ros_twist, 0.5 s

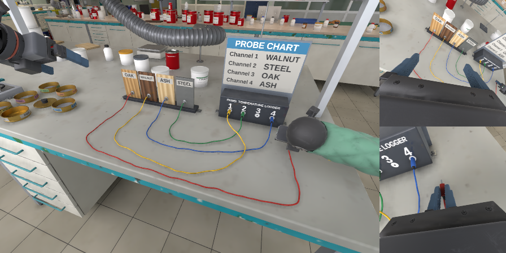R 737 -161 945, 74 -10 -66, -13 -99 0, 12. L 511 507 1214, 81 2 -59, 18 -96 22, 110. Camera 142 29 1376, 77 25 -59, 31 -95 0

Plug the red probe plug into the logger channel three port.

right_twist: {linear: {x: 0.065, y: 0.158, z: 0.053}, angular: {x: 0.00, y: -0.03, z: 0.13}}
right_gripper: {position: 0.000}
left_twist: {linear: {x: 0.002, y: 0.001, z: -0.001}, angular: {x: 0.00, y: 0.00, z: 0.00}}
left_gripper: {position: 0.110}
